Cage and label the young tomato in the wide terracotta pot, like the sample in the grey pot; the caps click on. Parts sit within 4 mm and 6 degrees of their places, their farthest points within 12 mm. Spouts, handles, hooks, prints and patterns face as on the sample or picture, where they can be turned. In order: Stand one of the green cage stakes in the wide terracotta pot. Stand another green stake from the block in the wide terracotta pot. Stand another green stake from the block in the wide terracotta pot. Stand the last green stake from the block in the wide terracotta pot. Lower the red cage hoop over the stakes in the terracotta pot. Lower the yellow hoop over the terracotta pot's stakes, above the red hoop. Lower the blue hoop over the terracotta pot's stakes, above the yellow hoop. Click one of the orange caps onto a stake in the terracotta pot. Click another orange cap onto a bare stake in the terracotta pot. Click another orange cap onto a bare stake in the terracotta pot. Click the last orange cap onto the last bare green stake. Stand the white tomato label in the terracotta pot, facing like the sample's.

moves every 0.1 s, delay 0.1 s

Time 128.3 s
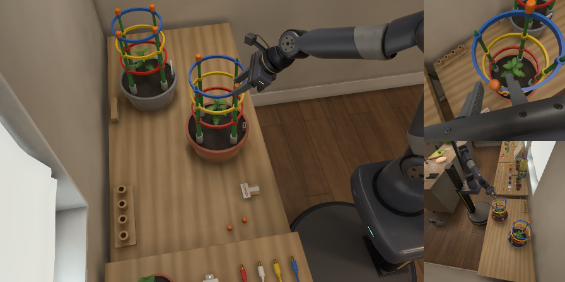C556 R512709436439579510516500599040e604616389

R516493493
R518503486500499499500
R522511478500498500500
R526520471500496500500
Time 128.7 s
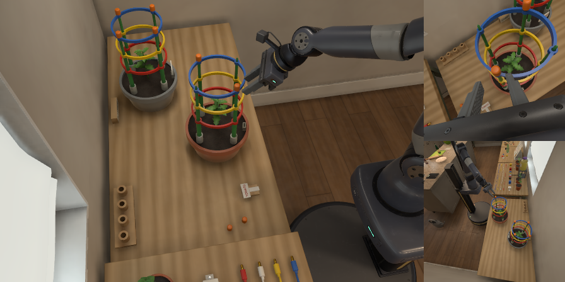C556 R519707432439579510515500599040e611613384

R527526467500495500500
R524531466499495500500
R521535466499494500500
R515538467500494500500
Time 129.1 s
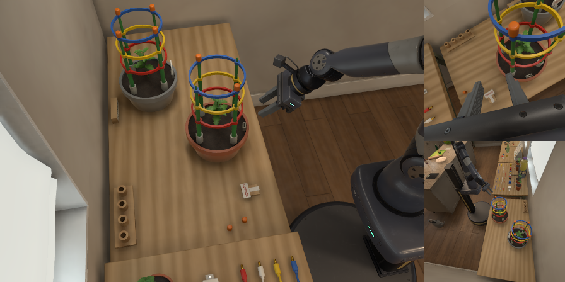C556 R531717419438579506509500600040e616612380

R510542468500493499500
R504543471500493499500
R499544474500493500500
R496546476500493500500
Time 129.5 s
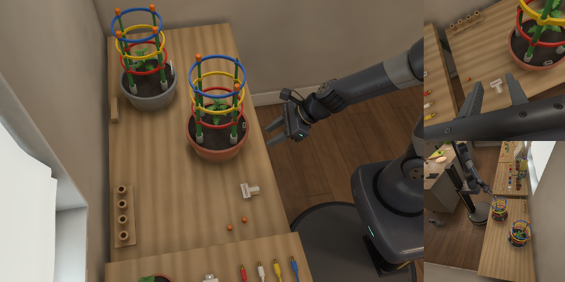C556 R536735405439579499499500600040e607614384

R492546477500492500500
R490547478500492500500
R488547478501492501500
R488547479501493501500
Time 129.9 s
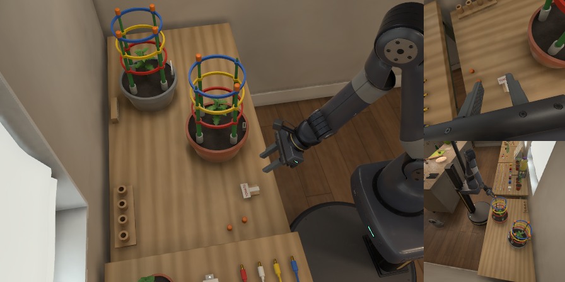C556 R533755395440580492488501599040e584625392

R489546479500493500500
R489546478500493500500
R491546476500493500500
R494544476500493500500
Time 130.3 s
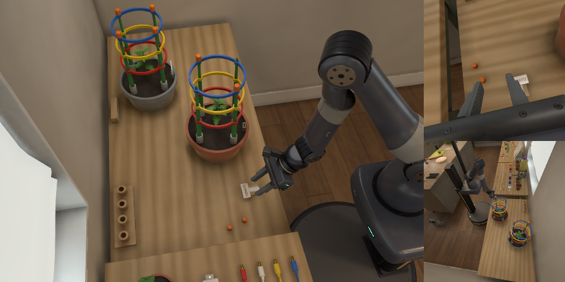C556 R528776385441580486477500597040e562644394

R496541476500494500500
R498532481500496500500
R500522486
R501512492
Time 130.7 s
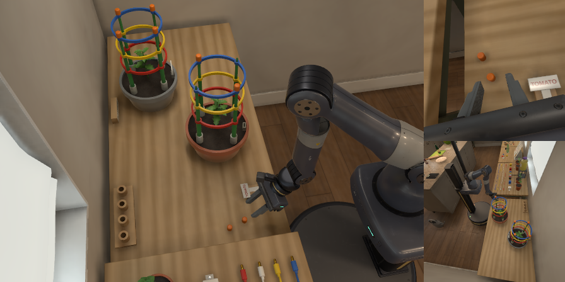C556 R526793375443580481469500595040e548663390

hold
hold
hold
hold
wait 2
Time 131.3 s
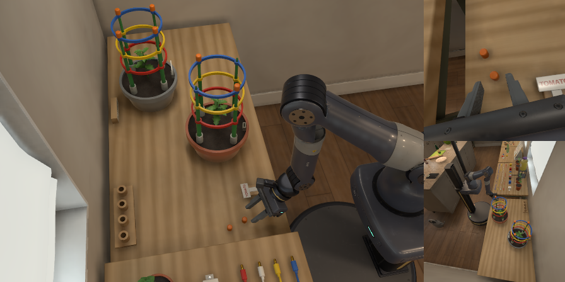C556 R526796373443580481469500595040e546666388

R501499501
hold
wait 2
R495505498
R489510496
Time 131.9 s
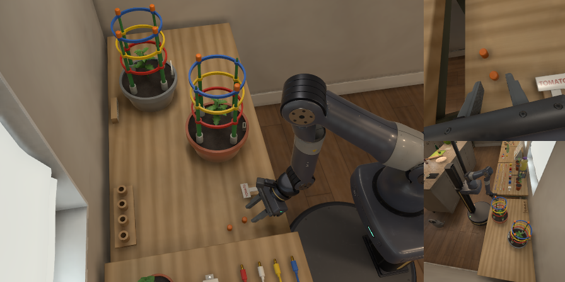C556 R526796374443580481469500595040e546666388

R488513495
R490514496
R492512497
R495509498
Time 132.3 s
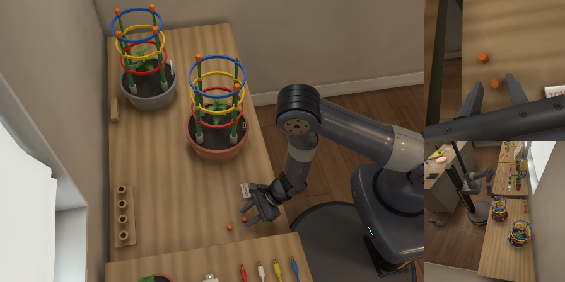C556 R521802372443580481469500595040e544671386

R498505499
hold
hold
R501499500500499500460
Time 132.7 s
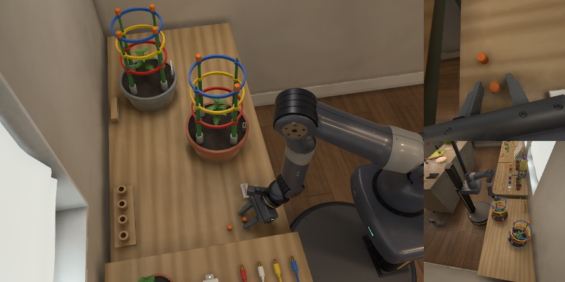C556 R520804371443580481469500595040e543674385

hold
hold
hold
hold
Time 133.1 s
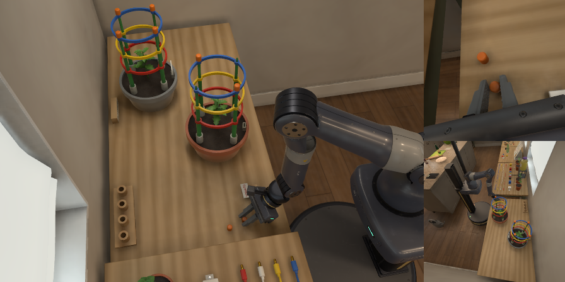C556 R520804371443580481468500595017e543674385

hold
R500497500
R500487500
R501477500
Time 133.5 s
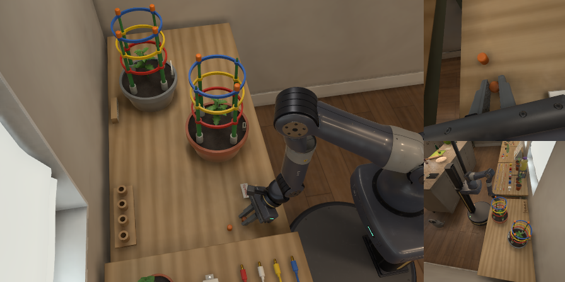C556 R520803371443580481468500595017e543673385

R501474501
R501477501
R501486500
hold
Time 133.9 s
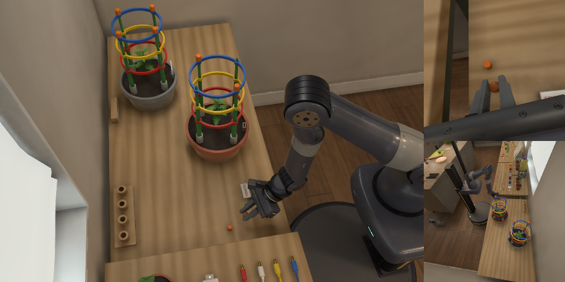C556 R520793371443580481468500595017e547663384

hold
hold
R498487505500501501500
R496473510500502501500
R494461516500503500500
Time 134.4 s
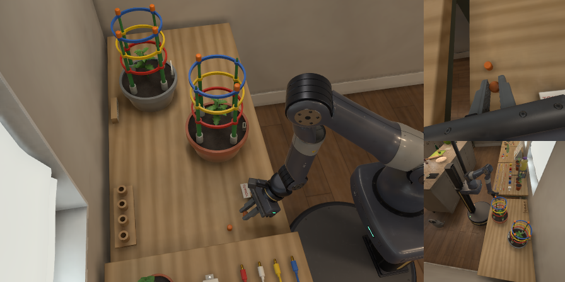C556 R520791372443580481468500595017e548660385

R491455520500504500500
R491451522499504500500
R491449522500504500500
R492449521500505500500
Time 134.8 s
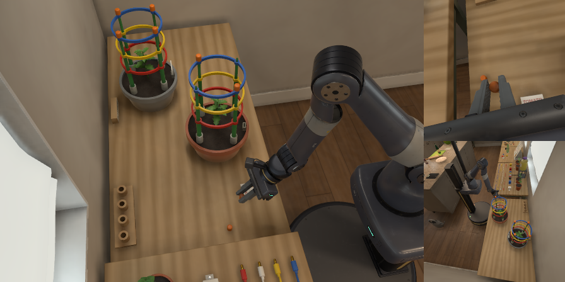C556 R516773380442579484473500596017e561642387

R492449518500505500500
R493451516500504500500
R494454514500504499500
R495456513499504499500
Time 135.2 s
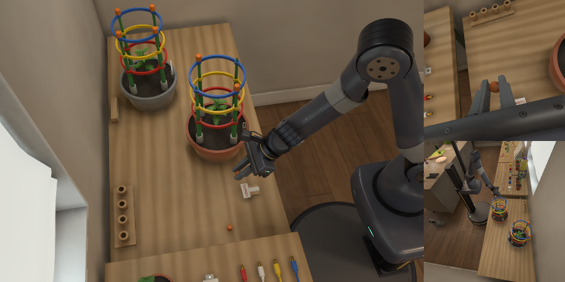C556 R512751388440579488480500598017e579626386

R495455514500503500500
R494454516500503500500
R492453518500504499500
R491451523500506499500
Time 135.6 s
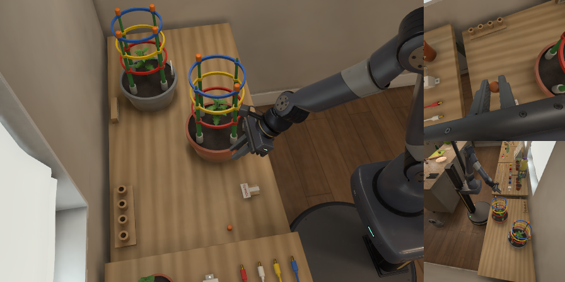C556 R509731394440579491485500599017e594618383

R489454527500506500500
R486458530500506500500
R483463536500506500500
R480468541500507500500
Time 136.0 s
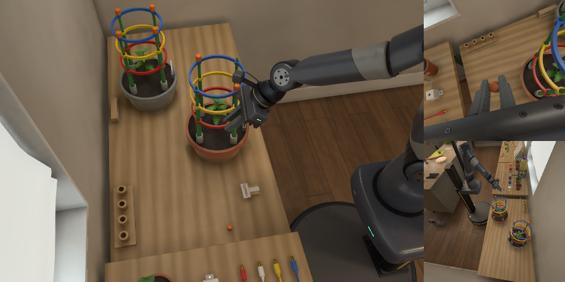C556 R504711405440580496493500600017e602615382

R478477545500507500500
R477485546500506500500
R478493546500504500500
R481499540500503500500
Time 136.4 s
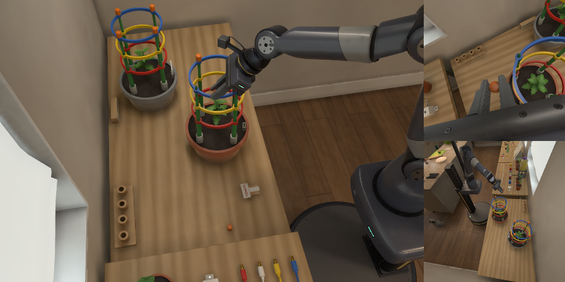C556 R494701424440580501503500600017e597618388

R486503529501502501500
R491506517501502501500
R497510506
R500511501
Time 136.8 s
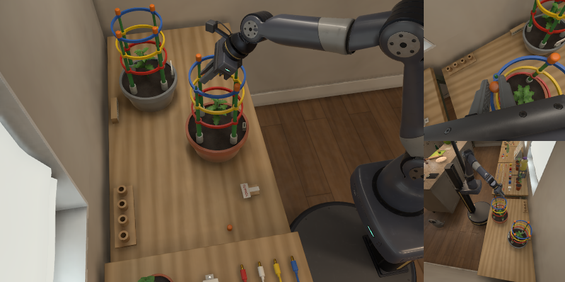C556 R487702437440580504506500600017e589623395

R501506500
hold
hold
hold
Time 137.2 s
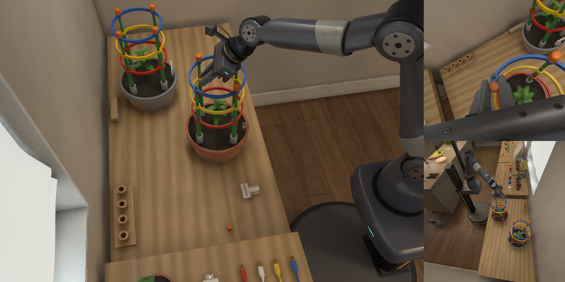C556 R487705438440580504506500600017e588624396

hold
R501500499
hold
R501499499
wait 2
R492501499
R485503499
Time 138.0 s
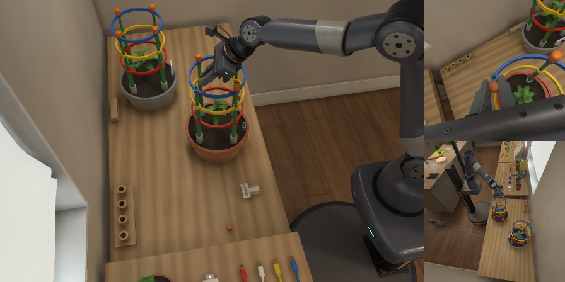C556 R487705437440580504506500600017e588623395

R485505499
R490506499
R495506500
R499508500
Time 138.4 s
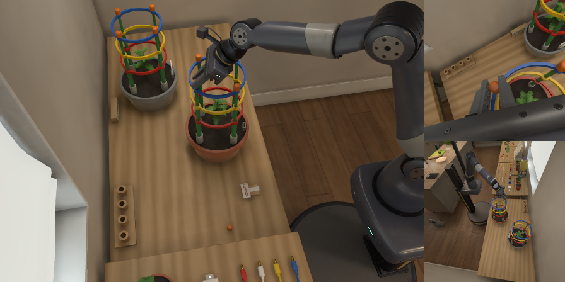C556 R481707437440580504506500600017e584626397

R501508500
R501508500
hold
R501502499
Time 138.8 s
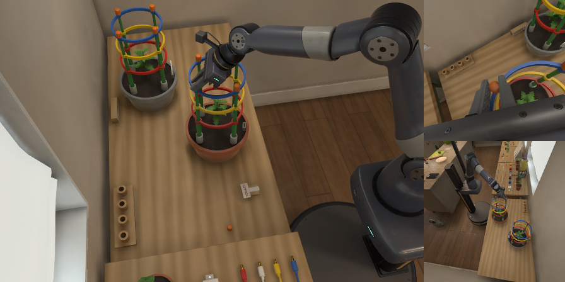C556 R480710437440580504506500600017e583627397

hold
hold
R501509499499500498500
R502515499499500496500
R503516499
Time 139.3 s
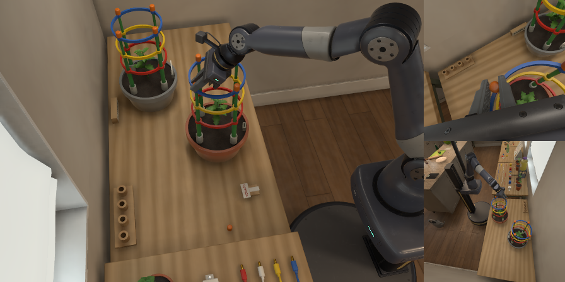C556 R480710437440580504507500600017e582628397

hold
hold
hold
R500508499499499499500
R500502499500499500500
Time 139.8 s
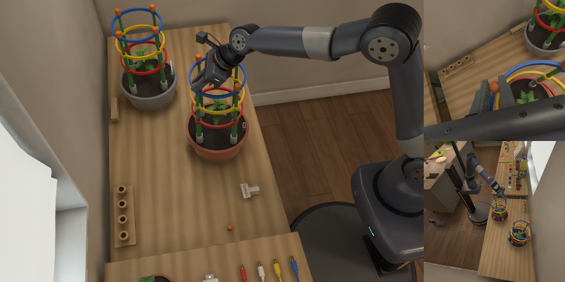C556 R481711437440580504507500600017e582628397

R500501499500500500500
R500500499500500500510
R500500500499500500509
R500500500
